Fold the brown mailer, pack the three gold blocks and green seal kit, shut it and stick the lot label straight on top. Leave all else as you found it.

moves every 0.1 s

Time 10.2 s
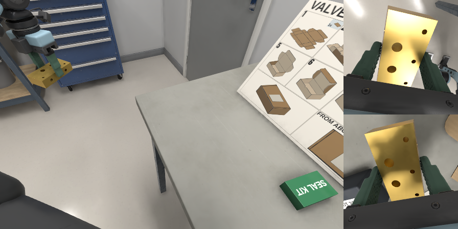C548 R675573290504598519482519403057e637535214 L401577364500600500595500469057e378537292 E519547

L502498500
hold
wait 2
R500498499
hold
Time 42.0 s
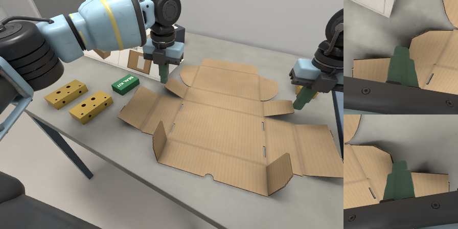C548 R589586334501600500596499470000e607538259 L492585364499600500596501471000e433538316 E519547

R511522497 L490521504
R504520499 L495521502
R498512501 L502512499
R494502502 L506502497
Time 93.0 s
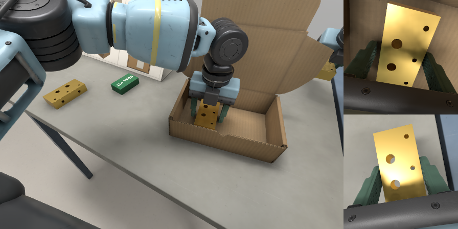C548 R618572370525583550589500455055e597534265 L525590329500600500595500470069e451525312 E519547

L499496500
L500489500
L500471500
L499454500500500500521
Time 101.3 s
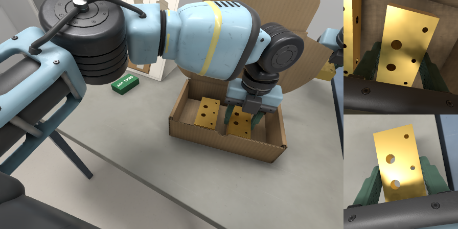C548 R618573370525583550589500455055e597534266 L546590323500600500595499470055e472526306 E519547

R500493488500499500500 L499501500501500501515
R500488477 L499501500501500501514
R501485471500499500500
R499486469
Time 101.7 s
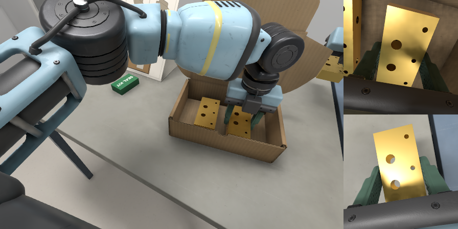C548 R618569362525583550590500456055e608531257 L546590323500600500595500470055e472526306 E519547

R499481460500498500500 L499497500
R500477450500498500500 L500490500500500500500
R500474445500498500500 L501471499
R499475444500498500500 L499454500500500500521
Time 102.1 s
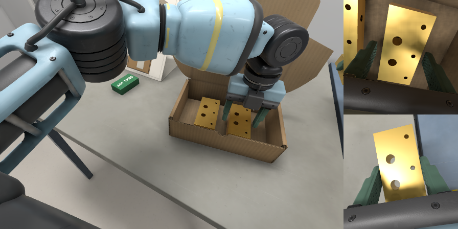C548 R618560342523583551591500458055e624527240 L546585323500600500595500470069e471524305 E519547

R499474444500498500500 L490449503e490474496
R498474445499498500500e519492455 L479456506500502500500e481474500
R495475445499497500500e516493456 L462471511500504500500e464481508
R489478448500497500500e512496460 L447486515500505500500e448488513
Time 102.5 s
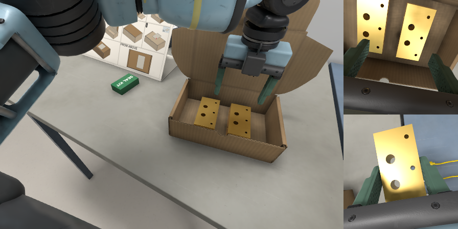C548 R617549318522583552592500462055e633524220 L537566325500600500594500467090e462514306 E519547

R472488461500498500500 L440494518500505500500
R455497476499498500500 L440496518499506501500
R447507496499498500500 L441498521499506501500
R445514511500498500500 L442500523500505500500e450502502
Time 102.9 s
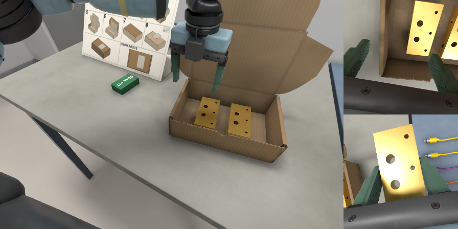C548 R601548307520583552594500465055e634523217 L511564333500600500591500459090e437513310 E519547

R445517517500498500500e484492537 L444503526500505500500e454503499
R446517517e481492539 L446504529500506501500e460508498
R445517517500498500500e477495542 L448508533499506501500e466511498
R446517518e474497542 L450511536499505500500e472513499
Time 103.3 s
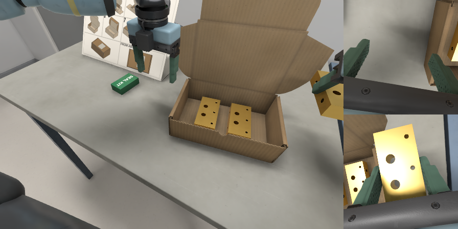C548 R577556314519583552594500467055e625520235 L486565345500600500587500451090e419516309 E519547

R446517518501498500500e470498541 L452512538500505500500e475513498
R447518517e468500539 L453512538500506500500e482512499
R449520516e466503538 L452512538500506501500e487511499
R454525515500499500500e468508533 L455512535501505501500e490510500
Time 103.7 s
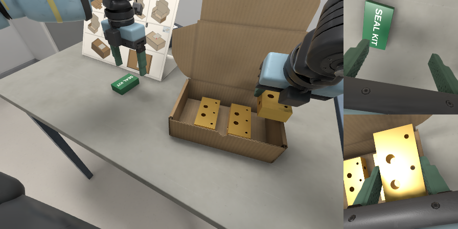C548 R553565321518583553595500469055e610520253 L465571362500600499583499444090e410522308 E519547

R472533509e481514521 L473507522501503500500
R490537503e494517510 L492501507
R500533500
R501524499 L502499499
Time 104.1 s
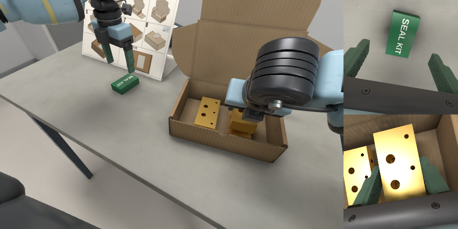C548 R546580323517583553595500469055e604527259 L458573367500600500581500442090e409523308 E519547

R500512499500499500500
hold
hold
hold
R500500500
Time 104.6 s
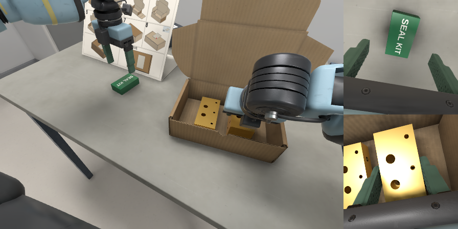C548 R546583323517583553595500470055e605529259 L458573367500600500581500442090e409523308 E519547

R500501500500500500514 L500502500500500500482
L500515499
R500500500 L499529498500499500500
R500496500 L498533498
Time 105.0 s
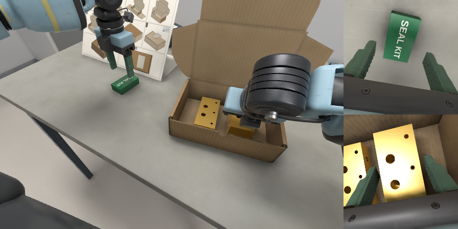C548 R546583323517583553595500470069e605529259 L458579367500600500582500442072e408526309 E519547

R500489500 L499529499
R501473500 L500523500
R504459499499501501500 L501518500500500500460e501505501
R515459497496507507500 L500510499500500500460
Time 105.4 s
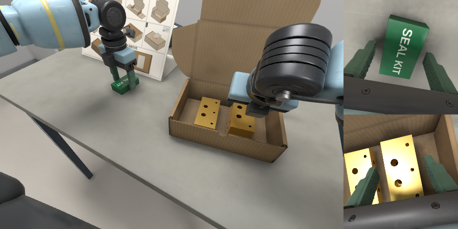C548 R547572323517583553595500470069e606523258 L458590367500600500582500443068e407531309 E519547

R527470495493513513500 L500502499500500500460
R537480494490516518500 L500500500500500500460
R543485493488518520481 L501500500500500500490
R545487493488520521500 L500500500500500500490
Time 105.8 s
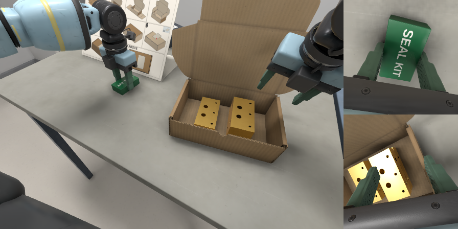C548 R562562321505593537583516447061e615523249 L457591367500600500582500443048e407531309 E519547

R545487493488520521500 L500499500500500500490
R544487493488520521500 L500494500
R544487492488520521500 L500487500
R545487492488520521500e511503486 L500476500
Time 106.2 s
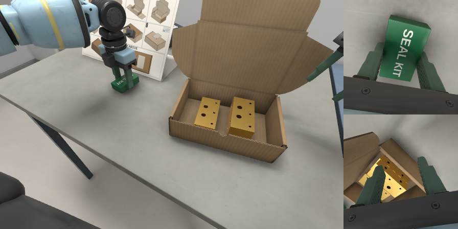C548 R582556318483596521555527421050e623526241 L458588367500600500582500443048e407530309 E519547

R543487493488519520500e508501488 L500467500
R538488497488519520500 L500463501
R531489501488519520500 L500466501
R517492508488519520500 L500480500
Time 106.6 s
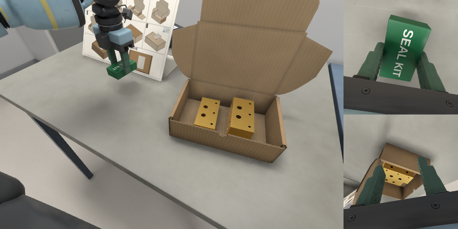C548 R599551317458590511521522405050e625528239 L458574367500600500582500442048e408524308 E519547

R503493514488520520500 L500493500
R490495521488520520500
R483496526488520521500
R478497528488519521500
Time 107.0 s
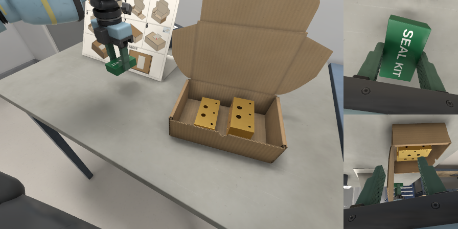C548 R596548326435575512487504401050e619530247 L458572367500600500582500443048e408524308 E519547

R478498526489518519500
R486499516494511511500
R496500505
R500499501500501500500
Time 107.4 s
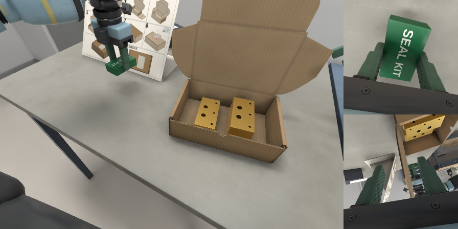C548 R590548333425564516471489405050e615533251 L458572367500600500582500443048e408524308 E519547

hold
hold
hold
hold
L517493482500497500500e501491498
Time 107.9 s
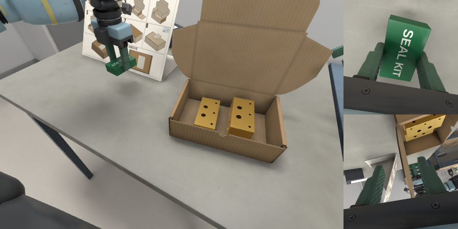C548 R590547333425564516470489405050e615532251 L458572367500600500582500443048e408524308 E519547

L535487465500494500500
L542485458500493500500
L544486459500493500500
R500500500 L546489463500493500500e521487502
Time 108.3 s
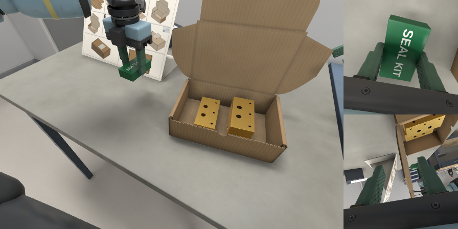C548 R590547333425564516470489405050e615532251 L475566350500600501587500451048e411518308 E519547

L549491466500493500500e529486503
L552495470500494500500e536489504
L554499474499494500500e541493504
L555503478499493499500e545495503
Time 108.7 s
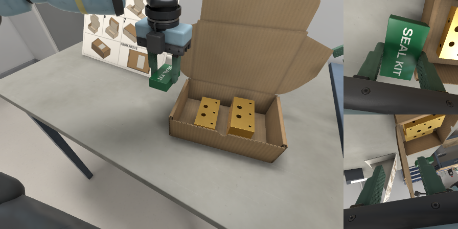C548 R590547333425564516470489405050e615532251 L498564337499600500592501460048e427513309 E519547

L557506481500493499500e548498501
L555510483501494500500e550502499
L551516485501495500500e546506497
L532528491500497499500e529511500
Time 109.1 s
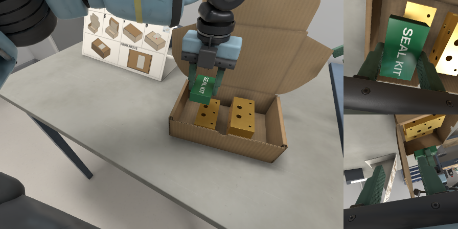C548 R590547333425564516470489405050e615532251 L522568330499600500595501469048e448514309 E519547

L512538496
L501534500
L499526501
L500513500
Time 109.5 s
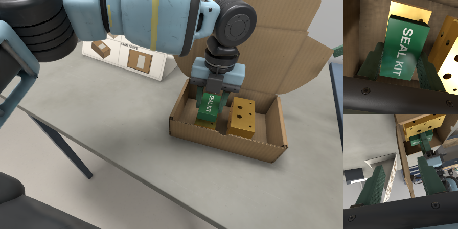C548 R590547333425564516470489405050e615532251 L525582329500600500595500470048e451520311 E519547

hold
L499503499499500501500
hold
L500503499499500501516
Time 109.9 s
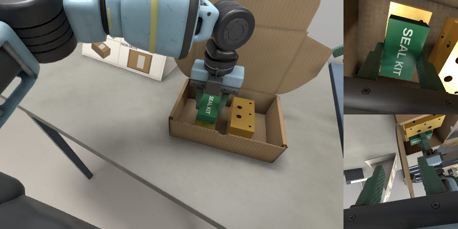C548 R590547333425564516470489405050e615532251 L525582329501600501595499470049e450520311 E519547

hold
hold
L499500500
L499499500
L500496500
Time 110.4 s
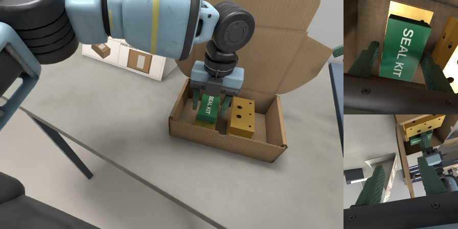C548 R590547333425564516470489405050e615532251 L525583329500600500595500470064e451521311 E519547

L500489500
L499472501
L495455503500501499500e495478494
L483454508502509494500
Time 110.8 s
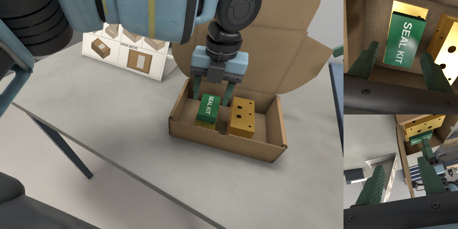C548 R590547333425564516470489405050e615532251 L524571329501600500595499470064e450515310 E519547

L469461513504518489500
L458468518505524485500
L453472520506526483486e429507498
L451474520506527483500e432511493
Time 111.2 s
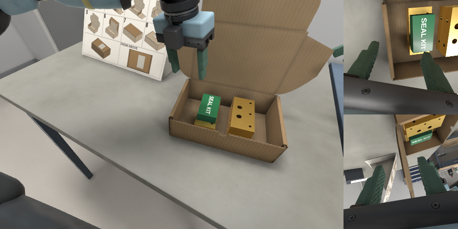C548 R590547333425564516470489405050e615532251 L507556336522597505578485440063e423514309 E519547

L453474520506527483500
L463478523505527483500
L475484525505527483500
L489491524506527483500
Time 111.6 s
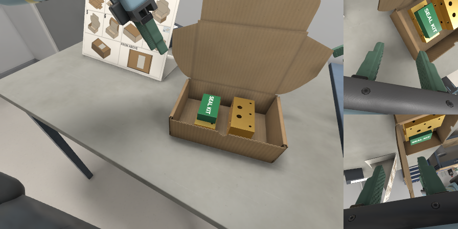C548 R590547333425564516470489405050e615532251 L491546346548588499542476412050e404523306 E519547

L500497522506527482500
L507500523506527482500e515517510
L510501524507527483500
L511501523507525484500
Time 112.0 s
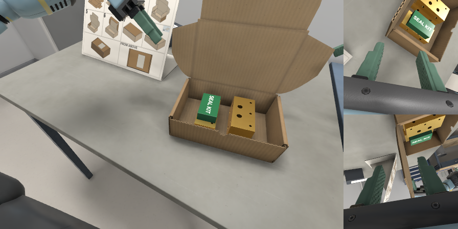C548 R590546333425564516470489405050e615532251 L492545356566573483497480402050e409530310 E519547

L510500521506523485500
L507501515504517489500
L504501507502508495500
hold
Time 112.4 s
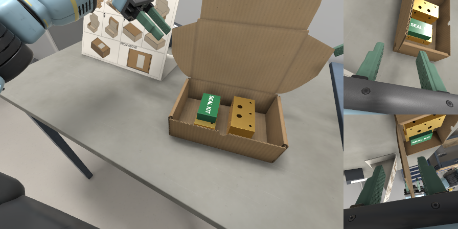C548 R590546333425564516470489405050e615532251 L495545363571564470470489405050e422533313 E519547

hold
hold
R487512503500500500497e503505498 L512511495500499500497
R475522506e504511498 L524522489
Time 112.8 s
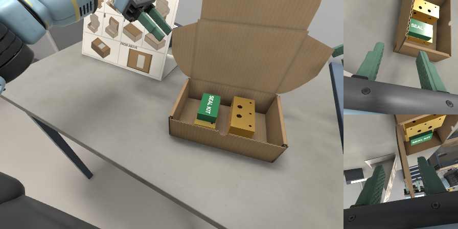C548 R588549333425564516470489405047e616533251 L497547362571564471470489405047e422535314 E519547

R474523507501500500497e503512500 L525524489500500500497
R479519505e502510501 L519519492
R488508502500500501497 L511508495500500500497
R497502500
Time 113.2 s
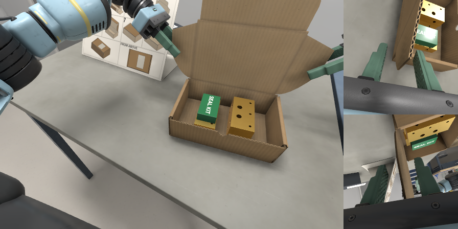C548 R578556335425564516470489405041e616537251 L505555358571564471470489405041e422539314 E519547

R500500500500500500497 L500500499500500500497
hold
R500500500500500500497 L500500501500500500497
hold
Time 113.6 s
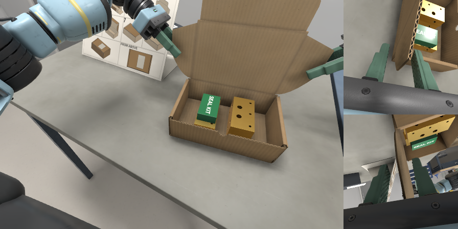C548 R578556335425564516470489405035e616537251 L505555358571564471471489405035e422539314 E519547

R500500500500500500497 L500499500500500500497
hold
R500500500500500500497 L500500500500500500497
hold
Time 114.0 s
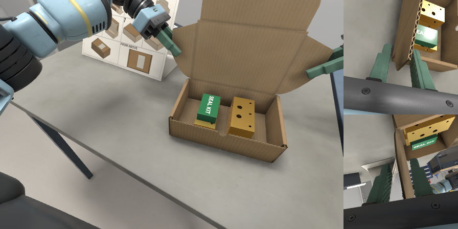C548 R578556335425564516470489405029e616537251 L505555358571564471471489405029e422539314 E519547

R500500500500500500497 L500500500500500500497
hold
R500500500500500500497 L500500500500500500497
hold
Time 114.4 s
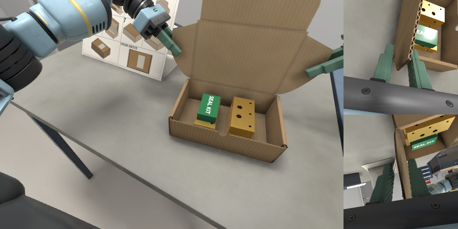C548 R578556335425564516470489405023e616537251 L505555358571564471471489405023e422539314 E519547

R500500500500500500497 L500500500500500500497
hold
R500500500500500500497 L500500500500500500497
hold
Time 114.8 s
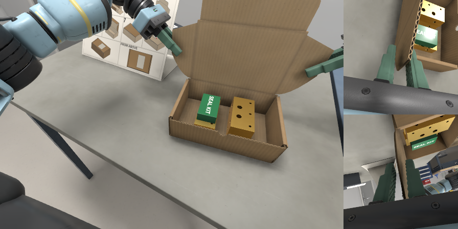C548 R578556335425564516470489405017e616537251 L505555358571564471471489405017e422539314 E519547

R500500500500500500497 L500500500500500500497
hold
R500500500500500500497 L500500500500500500497
hold
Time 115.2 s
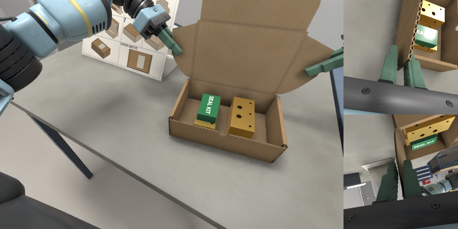C548 R578556335425564516470489405011e616537251 L505555358571564471471489405011e422539314 E519547

R500500500500500500497 L500500500500500500497
hold
R500500500500500500497 L500500500500500500497
hold
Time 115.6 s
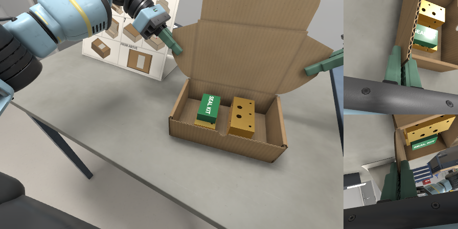C548 R579556335425564516470489405003e616537251 L505555358571564471471489405003e422539314 E519547

hold
R500500499500501500500 L500500499500499500500
R499500497501510499500 L499500496501490501500
R498499494501519497507 L498500493502481502507e463497492
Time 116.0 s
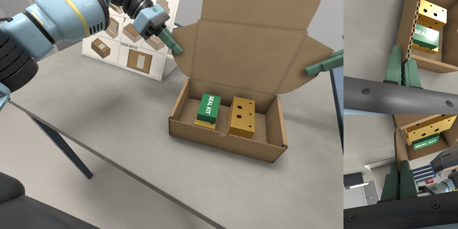C548 R578556335427564521464490407002e619538247 L505555358573565476477490403002e418539313 E519547

R496499492501523497500 L498500491502477502500e459494488
R496500492500524497500 L499500491501476502500e467491489
R495500493500524497500 L500500491501476502500
R494500493500524498500 L500500491501476502500
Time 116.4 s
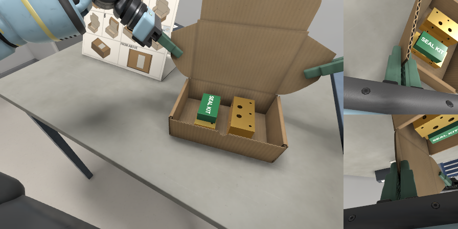C548 R577556332442567547433493426003e629535233 L505554354575566506513494401003e403536308 E519547

R494501494500524498500 L501501491501476502500
R494501495500524498500 L502501492501476502500
R493501495500524498500 L502501492501477502500
R493501496500525498500e497481499 L503501492501476501500
